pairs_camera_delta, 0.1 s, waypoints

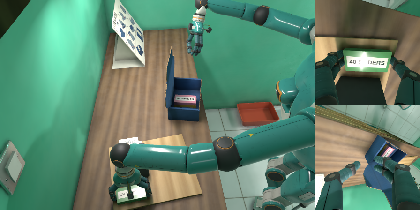R 174 -270 1364, -17 94 31, 39 35 -85, 32, tips 0 -25 145, 12 24 146, -12 23 147. L -95 318 964, 5 72 69, -98 16 -10, 104, tips 0 60 146, 12 -61 147, -12 -61 147. Base. Camera 907, -6 -73 -68

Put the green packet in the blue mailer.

R: position x=+0 y=+0 z=-1 rotation rx=-0.2 ry=+0.1 rz=+0.7 grip=+1 thumb thumb_x=+0 thumb_y=+0 thumb_z=+0 index index_x=+0 index_y=+0 index_z=+0 middle middle_x=+0 middle_y=+0 middle_z=+0 | L: position x=+0 y=+1 z=+1 rotation rx=-0.1 ry=-0.9 rz=-0.4 grip=-19 thumb thumb_x=+0 thumb_y=-32 thumb_z=+0 index index_x=+0 index_y=+27 index_z=+1 middle middle_x=+0 middle_y=+26 middle_z=+1 | base forward=+0 left=+0 turn_left=+0.0
